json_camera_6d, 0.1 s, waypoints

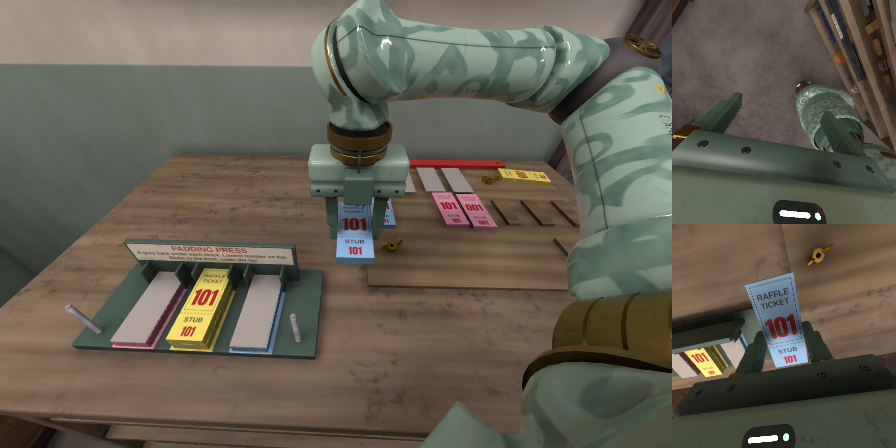R 27 8 370, 1 75 67, 100 1 -4, 49. L -436 361 85, 0 75 66, 80 -40 45, 110. Base. Head -37 41. Camera 385, 0 -75 -66
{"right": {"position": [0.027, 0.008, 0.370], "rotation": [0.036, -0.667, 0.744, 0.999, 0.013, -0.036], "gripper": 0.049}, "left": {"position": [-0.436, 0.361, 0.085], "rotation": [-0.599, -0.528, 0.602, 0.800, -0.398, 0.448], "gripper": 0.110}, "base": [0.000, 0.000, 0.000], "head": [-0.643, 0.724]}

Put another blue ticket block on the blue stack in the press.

{"right": {"position": [-0.018, 0.027, 0.350], "rotation": [0.027, -0.664, 0.748, 1.000, 0.012, -0.025], "gripper": 0.044}, "left": {"position": [-0.436, 0.361, 0.086], "rotation": [-0.599, -0.530, 0.600, 0.801, -0.397, 0.449], "gripper": 0.110}, "base": [0.000, 0.000, 0.000], "head": [-0.637, 0.724]}
